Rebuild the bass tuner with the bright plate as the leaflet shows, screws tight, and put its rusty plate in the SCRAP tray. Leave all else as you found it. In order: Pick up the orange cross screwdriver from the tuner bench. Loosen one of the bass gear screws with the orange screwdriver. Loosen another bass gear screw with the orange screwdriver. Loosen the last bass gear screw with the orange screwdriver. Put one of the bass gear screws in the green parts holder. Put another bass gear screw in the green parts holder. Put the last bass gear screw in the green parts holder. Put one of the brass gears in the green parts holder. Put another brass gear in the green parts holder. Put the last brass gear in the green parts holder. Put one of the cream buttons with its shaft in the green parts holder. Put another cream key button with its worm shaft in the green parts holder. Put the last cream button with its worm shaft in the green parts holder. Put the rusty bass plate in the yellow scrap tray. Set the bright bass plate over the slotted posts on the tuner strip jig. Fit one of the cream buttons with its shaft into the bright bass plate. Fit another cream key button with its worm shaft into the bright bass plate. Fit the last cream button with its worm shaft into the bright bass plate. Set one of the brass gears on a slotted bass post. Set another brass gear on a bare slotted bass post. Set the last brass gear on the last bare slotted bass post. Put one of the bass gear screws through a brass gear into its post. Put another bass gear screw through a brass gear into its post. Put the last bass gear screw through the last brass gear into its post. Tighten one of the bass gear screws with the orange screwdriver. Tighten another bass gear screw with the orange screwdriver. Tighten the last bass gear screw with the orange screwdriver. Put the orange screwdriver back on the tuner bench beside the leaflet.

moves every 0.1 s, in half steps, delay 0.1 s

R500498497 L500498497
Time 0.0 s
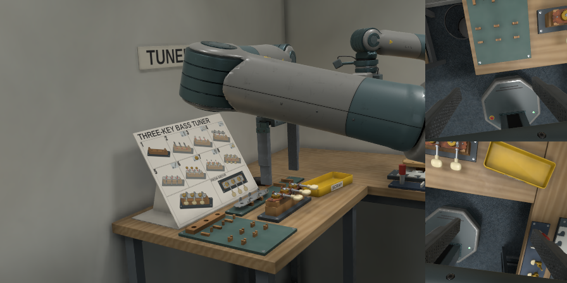C510 R613561598500600500558500582128e695509613 L535570513500600500558500582128e500505435

R500492497 L500494497
R500482497e496484501 L500482497e500486503
R500464497e496466501 L500464497e500468503
R500446497e496448501 L500446497e500452503
R502432496e496440501 L502432496e501442502
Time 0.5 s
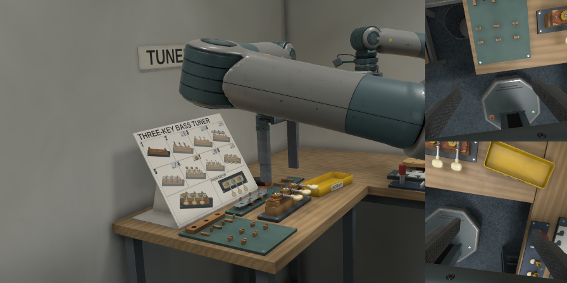C510 R613559598500600500558500582128e695507613 L535568513500600500558500582128e500503435

R502430496e496440501 L502432496e501440502
R500432497e496440501 L500434497e501440502
R500440497e494442502 L500442497e500444503
R499440496e496440501 L500440497e500444503
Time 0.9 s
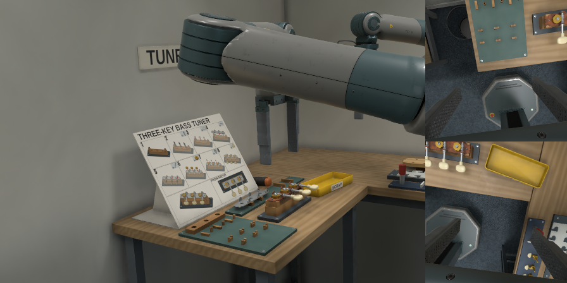C510 R613549598500600500558500582128e695497613 L535557513500600500558500582128e501493435

R499440496e496440501 L500442497e500446503
R499440496e496442501 L500440497e500446503
R500446497e496446501 L500448497e498450501
R500460497e497454502 L500462497e498458501
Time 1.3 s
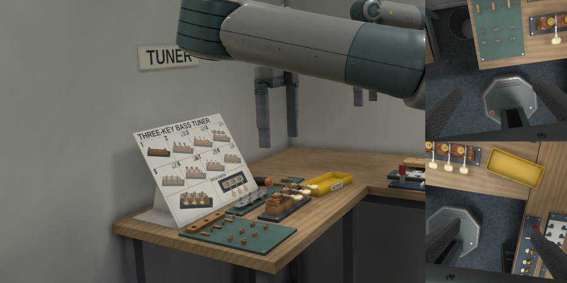C510 R613539598500600500558500582128e695487613 L535548513500600500558500582128e501484435

Le498474501
hold
L500496497
hold
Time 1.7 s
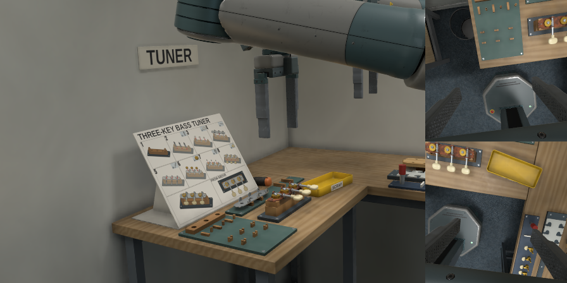C510 R613535598500600500558500582128e695482613 L535544513500600500558500582128e500478435

hold
hold
hold
B503495503
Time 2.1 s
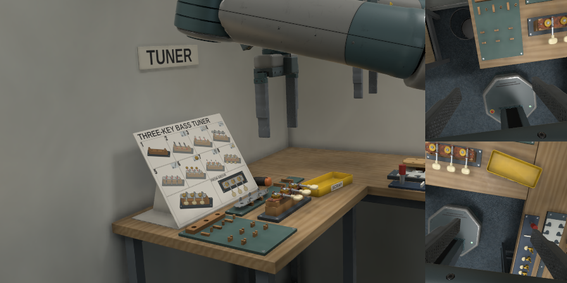C510 R613535598500600500558500582128e695482613 L535543513500600500558500582128e501478435

B511485508
B520472514
B528462520
B533455524
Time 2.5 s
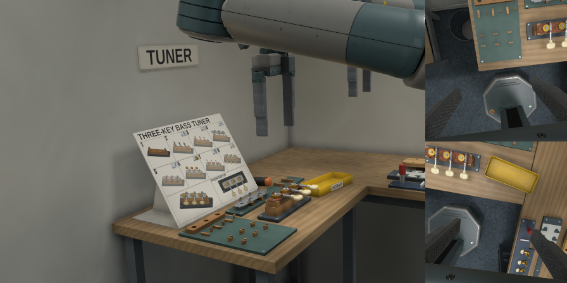C510 R609534605500600501555500583128e692482621 L534543517500600500556500583128e501478439

B536451526
B535452525
B532456523
B526464519
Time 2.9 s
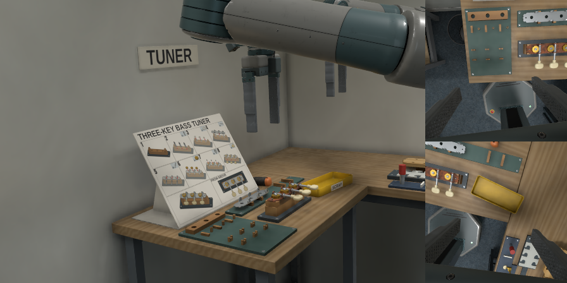C510 R597535628500600499549501587128e679482647 L528544536500600499549501587128e502478453

B519474514
B510487508
hold
hold
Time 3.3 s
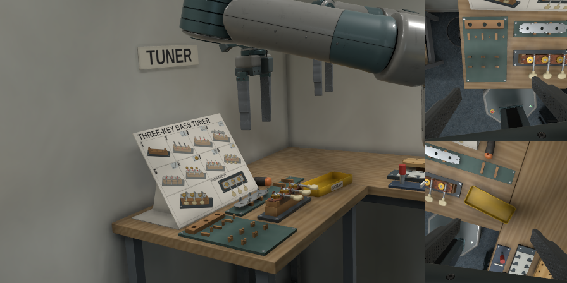C510 R590535638500600499546501589128e670482663 L525544543500600499546500589128e501478460

hold
hold
hold
hold
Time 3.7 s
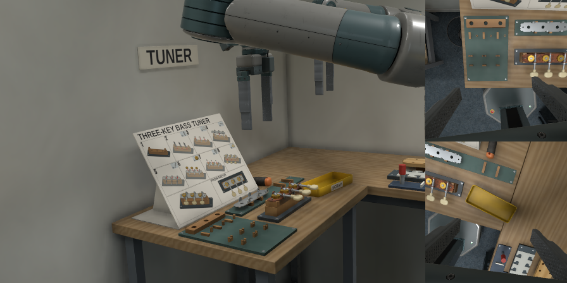C510 R591534636500600500546500589128e670482662 L526543541500600500546500589128e501478460

hold
hold
R503496493
L503500498
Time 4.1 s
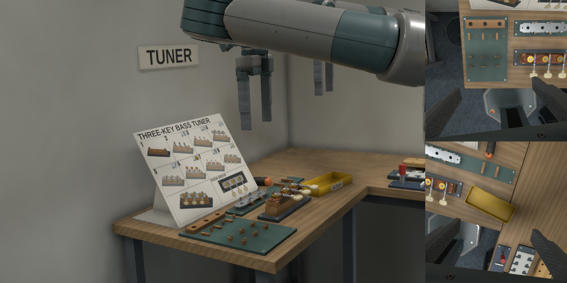C510 R591535636500600500546500589128e670482663 L525543542500600500546500589128e501478460

L508504501500500497500
L518508502501500492500
L531512503504498485500e494518492
L546518502507496478500e493524490
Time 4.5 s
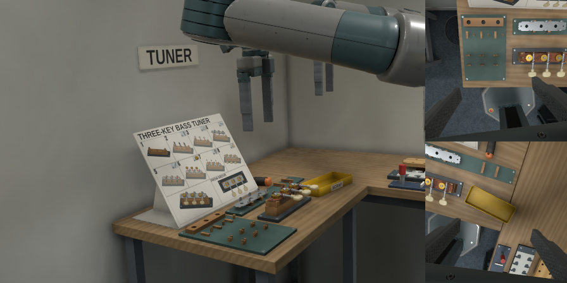C510 R591535637500600500546500589128e671482663 L527544542502600500546499589128e501479460

L561522504509494472500e492528486
L575524506512492465500e490538482
L587522510515490458500e490544478
L597514513515488451500e490548478
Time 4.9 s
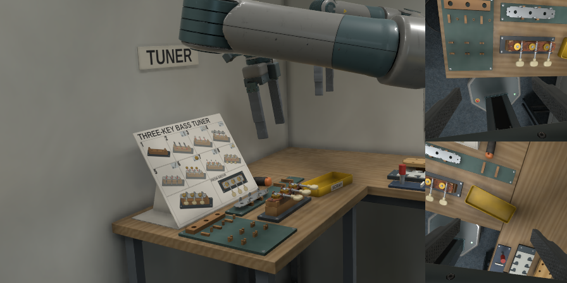C510 R591535636500600500546500589128e671482663 L537548543518598506542487590128e500482458

R500498497 L608506515517486444500e489554471
L613492519518484439500e490560468
L618478523519480433500e492562467
L615458529521476429500e493566461
